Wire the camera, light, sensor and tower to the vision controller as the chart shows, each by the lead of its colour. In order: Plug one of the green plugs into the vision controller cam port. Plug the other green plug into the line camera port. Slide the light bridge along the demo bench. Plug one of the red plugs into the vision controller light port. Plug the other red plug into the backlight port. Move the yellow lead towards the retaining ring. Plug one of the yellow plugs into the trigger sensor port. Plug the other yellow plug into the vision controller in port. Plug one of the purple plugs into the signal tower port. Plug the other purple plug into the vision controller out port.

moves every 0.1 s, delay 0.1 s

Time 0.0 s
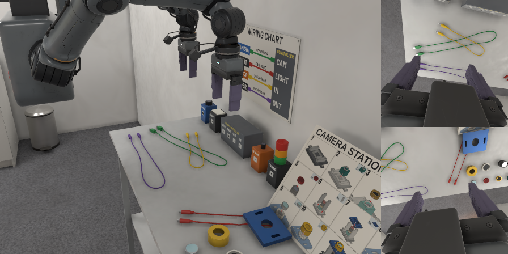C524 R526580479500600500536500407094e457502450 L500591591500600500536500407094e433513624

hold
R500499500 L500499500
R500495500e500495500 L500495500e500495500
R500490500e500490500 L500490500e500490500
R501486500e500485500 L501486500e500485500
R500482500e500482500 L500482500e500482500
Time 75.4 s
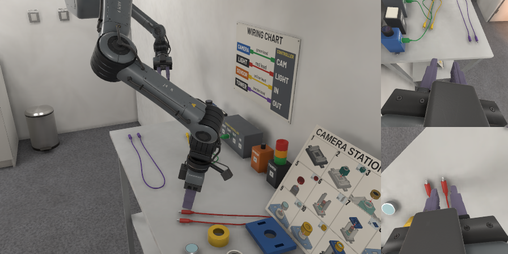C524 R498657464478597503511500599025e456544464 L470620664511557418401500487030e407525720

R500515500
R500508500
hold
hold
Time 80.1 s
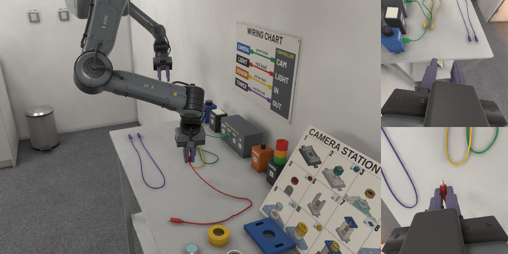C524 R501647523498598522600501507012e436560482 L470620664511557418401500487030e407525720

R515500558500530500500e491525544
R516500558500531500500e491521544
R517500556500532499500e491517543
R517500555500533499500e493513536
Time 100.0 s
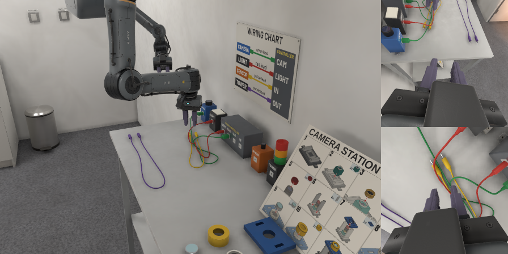C524 R502644584504599515595500470026e449574509 L470620664511557418401500487030e407525720

R507502442496533502500
R507502441496533503500
R506503443497533503500
R506504446497533503500
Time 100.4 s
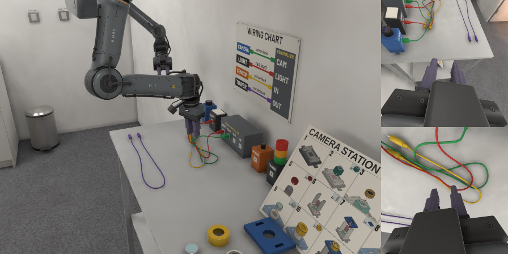C524 R505645556506600505564500423026e431571507 L470620664511557418401500487030e407525720

R506504450497532504500
R504505461498530504500
R502506472499527503500
R502509480499519502500
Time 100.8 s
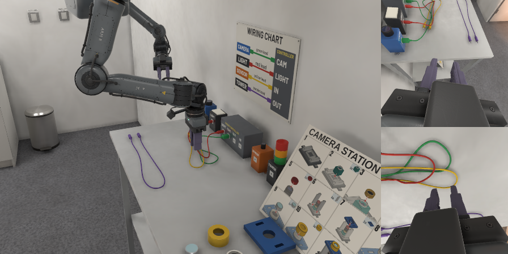C524 R507647536501600501521500402026e424571518 L470620664511557418401500487030e407525720

R502511486499510501500
R502508492499504500500e505500491
Re503500494
R500500501500500500500
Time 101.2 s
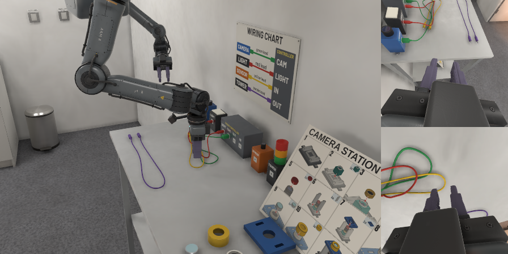C524 R507651530500600500507500400026e425572517 L470620664511557418401500487030e407525720

hold
R500501501500499500494
R501509500500498500500
R501517500501497500500
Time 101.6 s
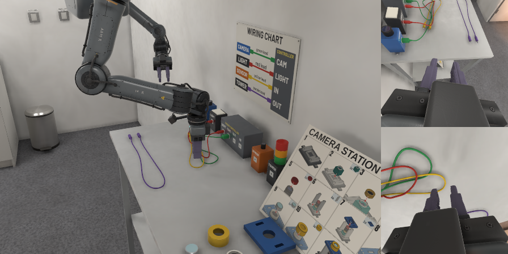C524 R507651531500600500508500400026e426572516 L470620664511557418401500487030e407525720

R502522500501496500500
R502523501500496499500
R501518501500498499500
R499513500
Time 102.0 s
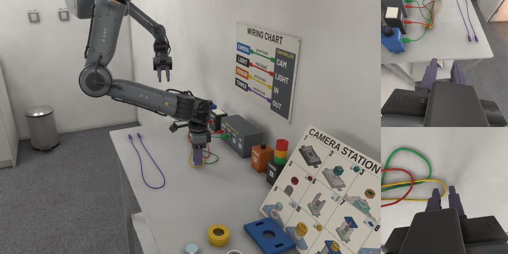C524 R508661531500600500513500401020e431571508 L470620664511557418401500487030e407525720

R500507501
hold
hold
R499500500500500500480
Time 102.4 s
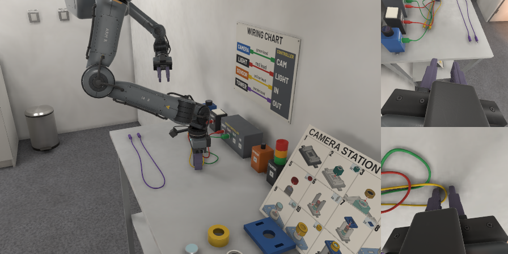C524 R508663531500600500513500401020e432571507 L470620664511557418401500487030e407525720

hold
hold
hold
hold
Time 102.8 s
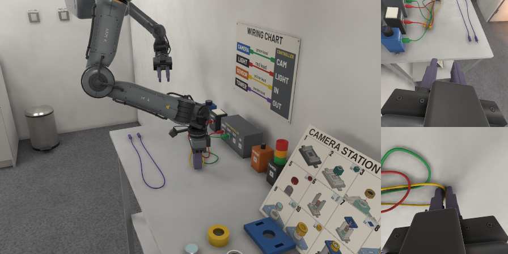C524 R508663531500600500513500401003e431571507 L470620664511557418401500487030e407525720

hold
hold
hold
R501498489500501500500
R501497478
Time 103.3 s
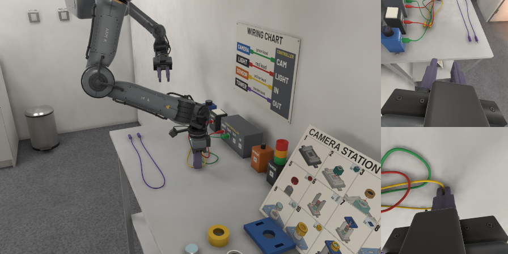C524 R508663529500600500513500401003e431571507 L470620664511557418401500487030e407525720

R501497470500502500500
R501498466500502500500e499498496
R501499465500502500500e501498494
R501499464
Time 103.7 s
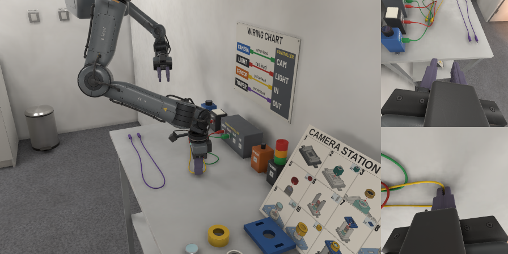C524 R508662515500600500510500400003e430570506 L470620664511557418401500487030e407525720

R501499464500501500500
R501499464500502500500
R501499465
R501500465500501500500
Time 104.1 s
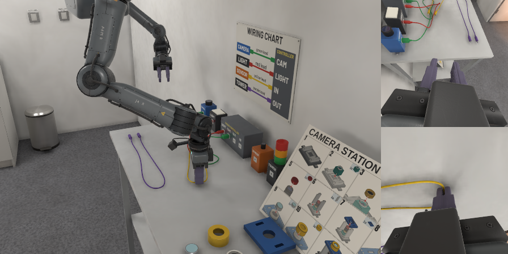C524 R508662500501600501508501400003e432570503 L470620664511557418401500487030e407525720

R502500464499501500500
R502500464499502501500
R501501465
R501501465500502500500
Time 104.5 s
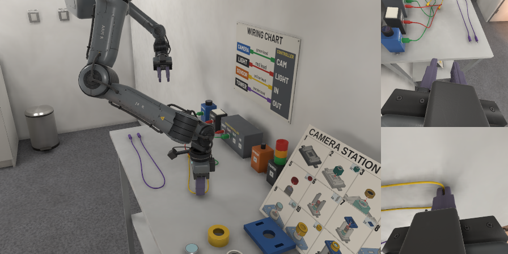C524 R509662486500600500506500400003e434569499 L470620664511557418401500487030e407525720

R501501465
R501502467500502500500
R502502472
R501502480500501500500
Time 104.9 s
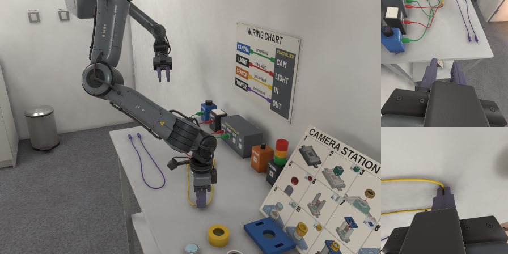C524 R509663471500600500503500400003e439567493 L470620664511557418401500487030e407525720

R500501489
hold
hold
hold
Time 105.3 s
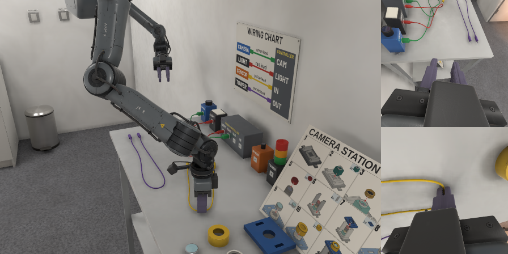C524 R509663467500600500503500400003e441566491 L470620664511557418401500487030e407525720

hold
R499500488
R498500477
R499499474
R499499480500500500522
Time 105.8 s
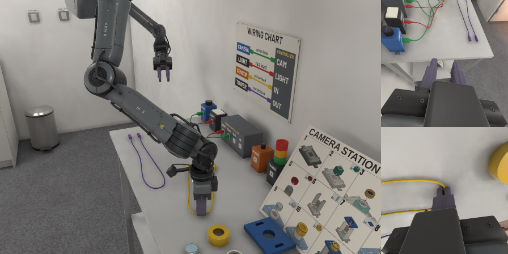C524 R509663462500600501503501400003e442565488 L470620664511557418401500487030e407525720

R500500490
R500500496
hold
hold
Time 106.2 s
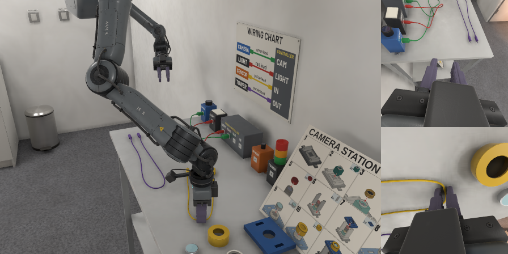C524 R508663456500600501503501400025e444564486 L470620664511557418401500487030e407525720

hold
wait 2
R500490504500496499500
R501480509500490498500
R504480517500481497500
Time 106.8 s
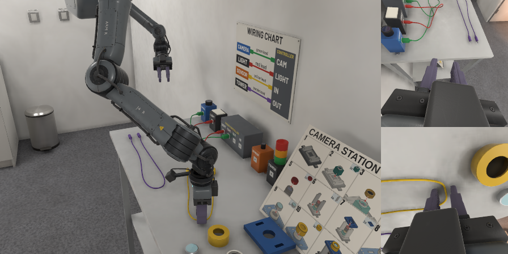C524 R509660458501600500507500400025e441563485 L470620664511557418401500487030e407525720

R507484527501472496500
R510486540502468496500
R511486548502468496500
R511487553502469496500
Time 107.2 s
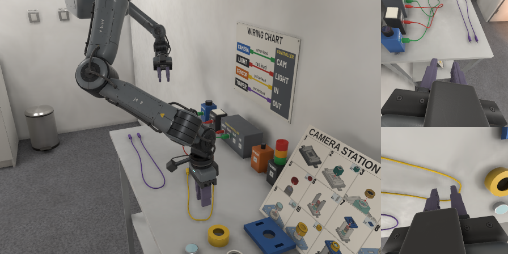C524 R512653472506600503547500412025e437561484 L470620664511557418401500487030e407525720

R511488556503470497500e502503504
R512489558504470497500
R513489558504470497500
R511491554504469498500
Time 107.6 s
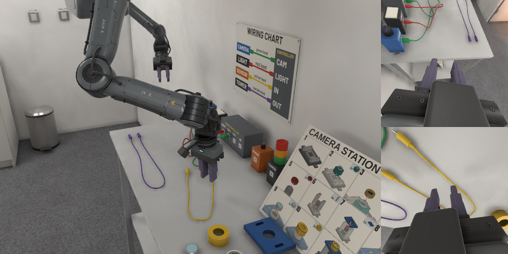C524 R517647496508599511582499442025e439563485 L470620664511557418401500487030e407525720

R510494551504468499500e526501496
R508497542504470499500e528496490
R505501531504475499500e528493487
R503508520503484500500e522494490
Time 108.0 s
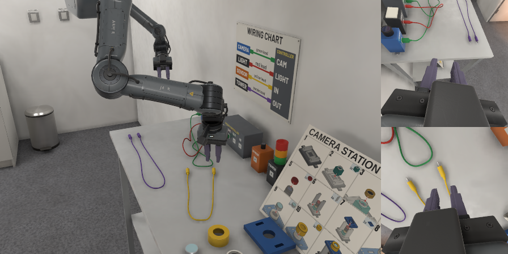C524 R521645515504598518598499480025e448562483 L470620664511557418401500487030e407525720

R502513512502492500500e514498498
R501510506501497500500
hold
hold
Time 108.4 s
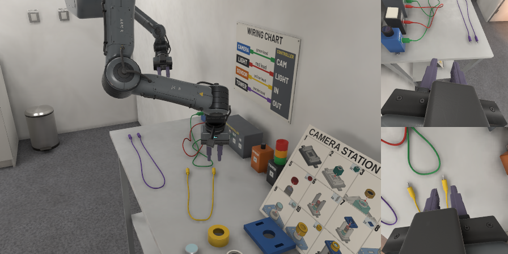C524 R522649522501598521600500497025e455561481 L470620664511557418401500487030e407525720

hold
hold
hold
R500510499
R500520499501501501500
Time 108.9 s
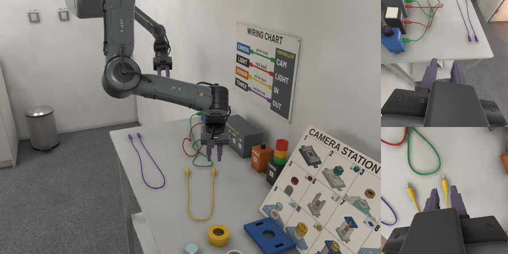C524 R522650521501598521600499497025e455561481 L470620664511557418401500487030e407525720

R499524500
R500524500
R500520499
R500514500
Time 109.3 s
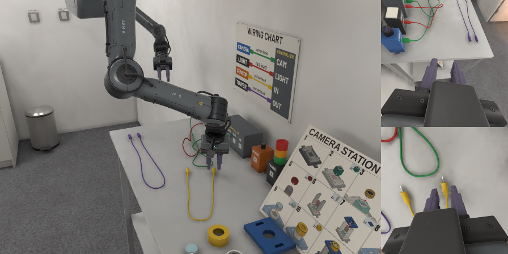C524 R522659521500597522600501496025e456563484 L470620664511557418401500487030e407525720

R500507500
hold
hold
R500500500500500500475
hold
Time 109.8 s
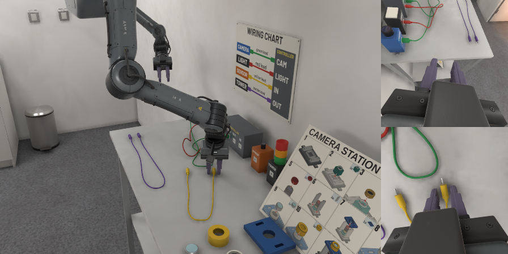C524 R522663521500598522600500496025e457564485 L470620664511557418401500487030e407525720

hold
hold
hold
hold
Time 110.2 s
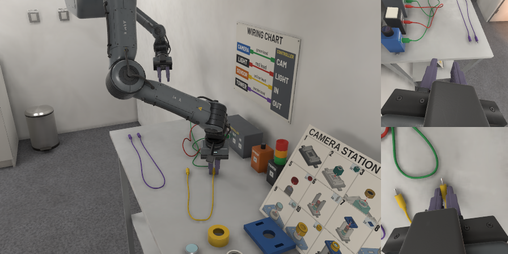C524 R522663521500597522600500496011e457564485 L470620664511557418401500487030e407525720

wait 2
R501487499500502500500
R502474499500506500500
R506472498500516500500
R509477499500527500500e483505507
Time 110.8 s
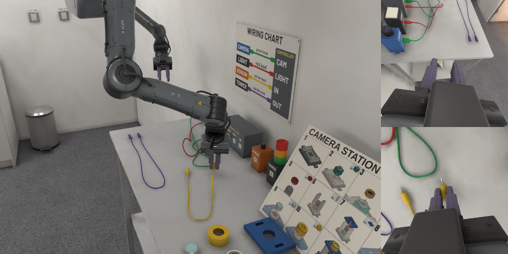C524 R524654521504598522599500484011e453563483 L470620664511557418401500487030e407525720

R513483499500532500500e484509513
R518488497500534500500e490510516
R522491496500534500500
R523494497500533500500
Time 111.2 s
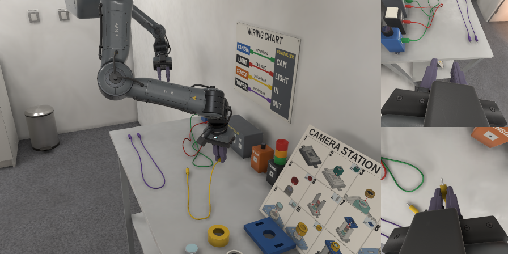C524 R530648519512598518582500443011e449566488 L470620664511557418401500487030e407525720

R524498499500533500500
R525502501500532499500
R528508504500525499500
R529512507500516500500
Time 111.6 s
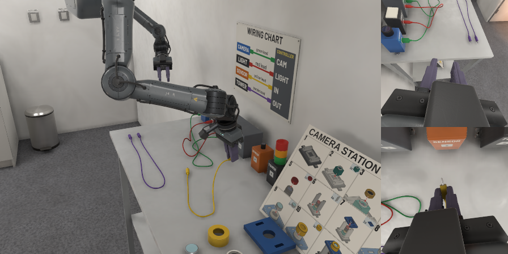C524 R542649520520597510543501410011e452571499 L470620664511557418401500487030e407525720

R526511507500508500500
R518508506
R508505503
hold
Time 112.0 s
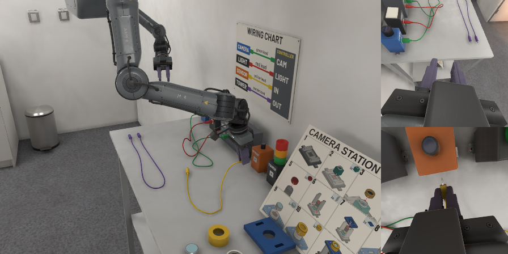C524 R550653522521597509536501407011e458572501 L470620664511557418401500487030e407525720

R500500500
hold
R501500500
R503500501500500499500
R505500502500500498500
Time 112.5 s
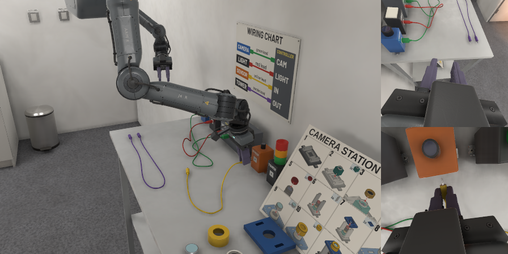C524 R551653522521597509536501407011e459572501 L470620664511557418401500487030e407525720

R505500502500500498500
R505499502
R505499502
R506499502
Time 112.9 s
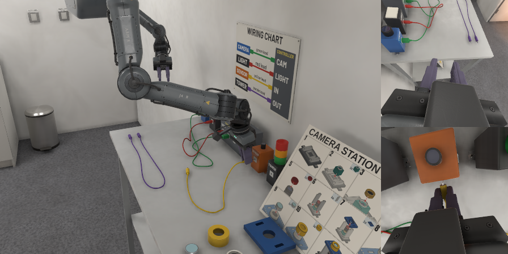C524 R553653523523597509536500407011e460572501 L470620664511557418401500487030e407525720

R506499502
R505498502
hold
hold
R507497503
